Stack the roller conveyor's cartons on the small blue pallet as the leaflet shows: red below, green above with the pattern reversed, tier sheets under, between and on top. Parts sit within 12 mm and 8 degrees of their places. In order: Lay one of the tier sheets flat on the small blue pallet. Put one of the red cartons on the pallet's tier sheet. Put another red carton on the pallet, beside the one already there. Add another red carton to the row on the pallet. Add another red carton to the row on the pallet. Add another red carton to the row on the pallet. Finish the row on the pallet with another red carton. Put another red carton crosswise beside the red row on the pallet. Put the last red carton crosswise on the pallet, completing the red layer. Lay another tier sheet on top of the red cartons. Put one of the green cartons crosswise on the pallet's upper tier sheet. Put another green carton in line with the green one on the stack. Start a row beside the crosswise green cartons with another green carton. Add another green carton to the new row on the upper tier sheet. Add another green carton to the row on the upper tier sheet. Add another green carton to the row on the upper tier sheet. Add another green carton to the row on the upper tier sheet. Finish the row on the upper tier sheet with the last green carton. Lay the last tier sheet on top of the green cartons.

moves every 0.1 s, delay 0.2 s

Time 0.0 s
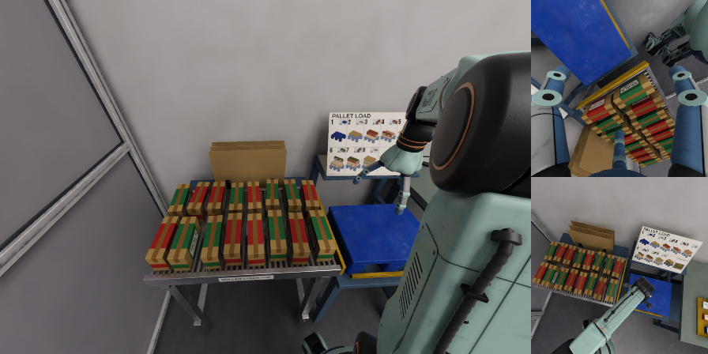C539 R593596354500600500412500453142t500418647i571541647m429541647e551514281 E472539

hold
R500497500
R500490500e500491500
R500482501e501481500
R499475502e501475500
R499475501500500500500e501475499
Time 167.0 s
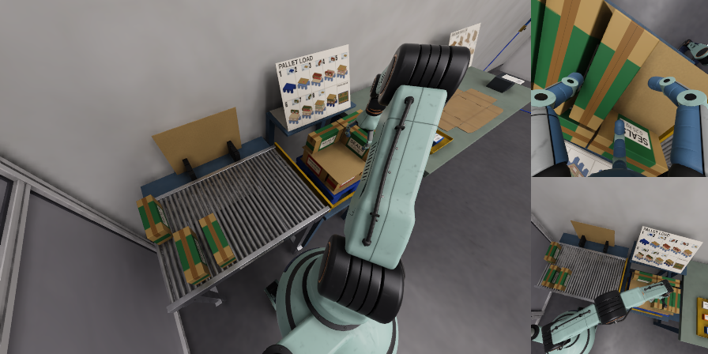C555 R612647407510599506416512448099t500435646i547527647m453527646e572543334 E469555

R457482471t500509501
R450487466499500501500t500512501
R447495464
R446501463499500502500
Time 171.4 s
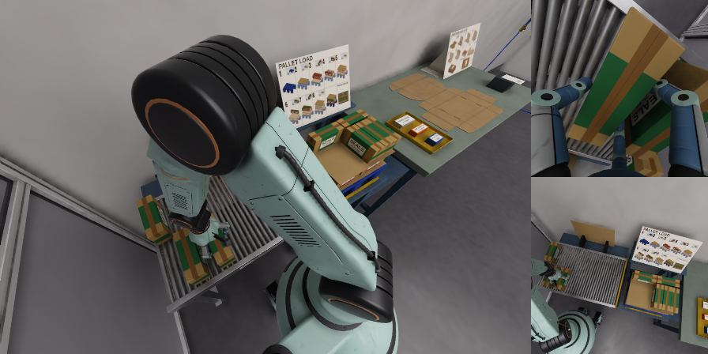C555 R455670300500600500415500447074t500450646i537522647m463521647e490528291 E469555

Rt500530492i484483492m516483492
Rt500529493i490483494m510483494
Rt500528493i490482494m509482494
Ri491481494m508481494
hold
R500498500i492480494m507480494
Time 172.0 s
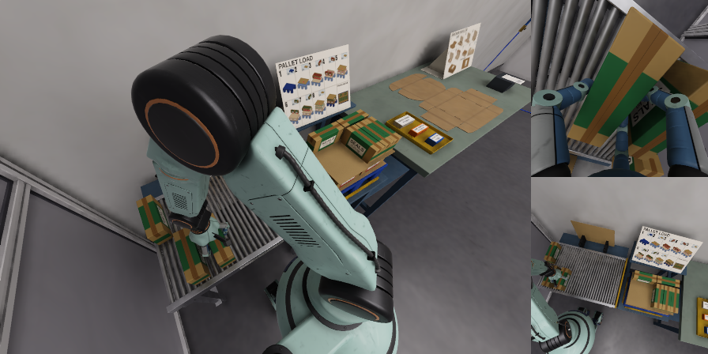C555 R455670300500600500415500447054t500452646i522519644m478519644e490528291 E469555

R500491500
R501481500i494480494m506480495
R503466502
R507453505i495480495m505481495
R518449512
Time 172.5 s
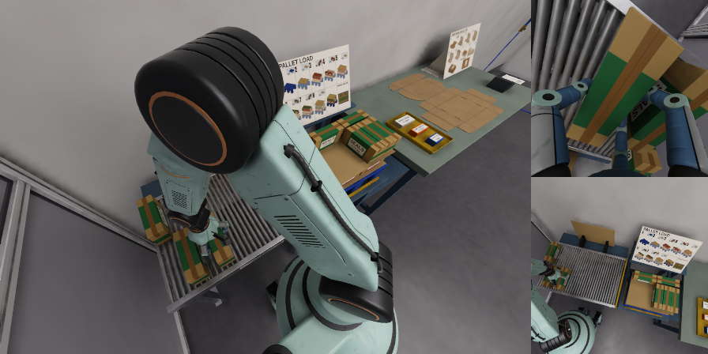C555 R455667300499600500415500447054t500451646i522518644m477518644e493525290 E469555

R530453520i496480495m504480495
R541466529
R549480535i497479495m502480495
R553491537
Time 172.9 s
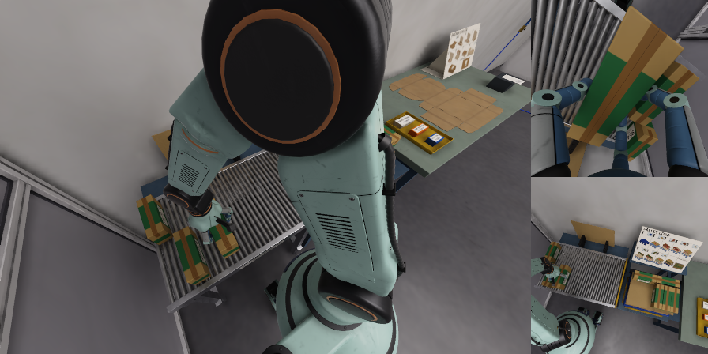C555 R462646305499600500415499447055t500451646i523517644m477517644e512514285 E469555

R554497537
R555500538
R556500538501501498500
R556500539
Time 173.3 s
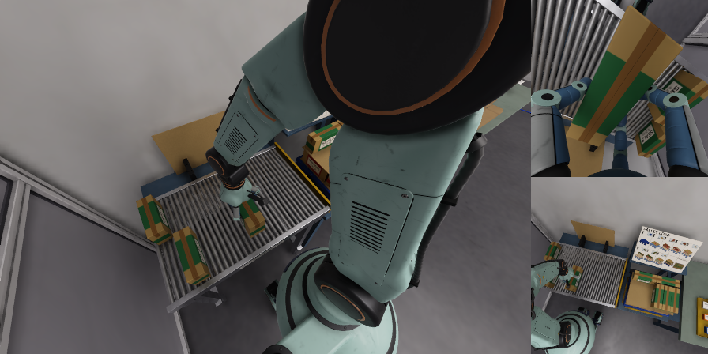C555 R484640320498600499415498447055t500450646i523517644m477516644e526509285 E469555

R555500539
R556501539
R556501538
R555500538
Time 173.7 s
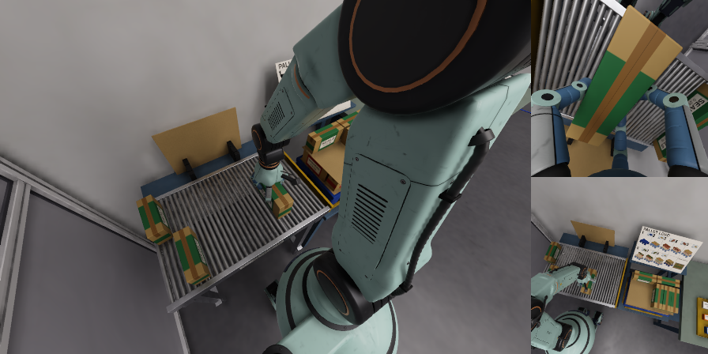C555 R505640335498600499415498448055t500450646i523517644m477516644e532509289 E469555

R556500539
R556500538
R556500538501500498500
R555502537502500496500
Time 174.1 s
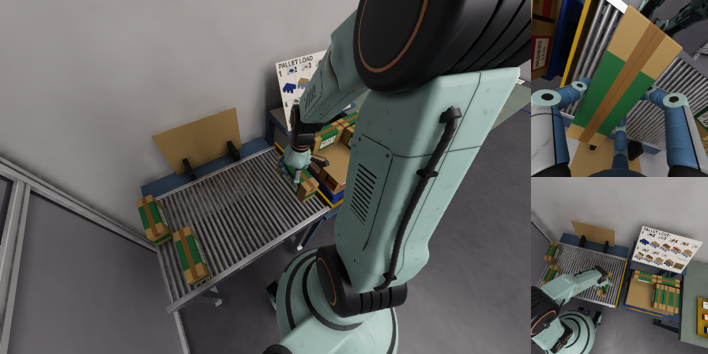C555 R532640353498600499415498448055t500450646i523516644m477516644e538511297 E469555

R556504537503500495500
R556506537504501494500
R555507536505500492500
R555509535506500491500
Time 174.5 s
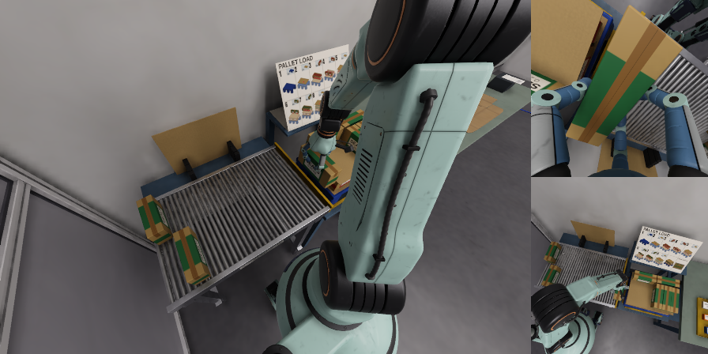C555 R556641369501600501415502448055t500450646i523516644m477516644e545516308 E469555

R554509535506500490500
R553509534506500490500
R549509531505500491500
R536507522504500494500
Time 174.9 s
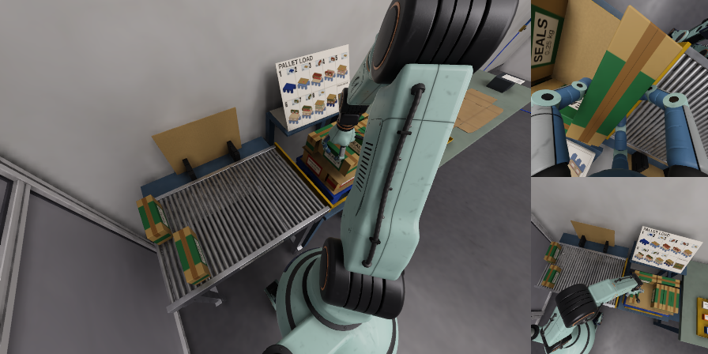C555 R579645384512599508416515448055t500450646i523516644m477516644e553523318 E469555

R522504514503500496500
R511501507502500497500
hold
hold
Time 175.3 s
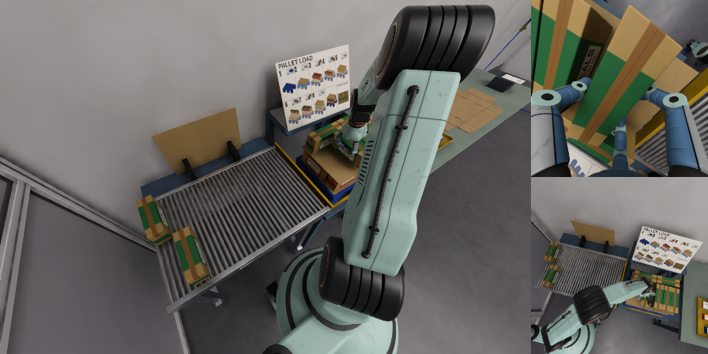C555 R596648394521597513417524449055t500450646i523516644m477516644e559529325 E469555

hold
R500504503
R501508506500500499500
R502511507i498480495m502481496
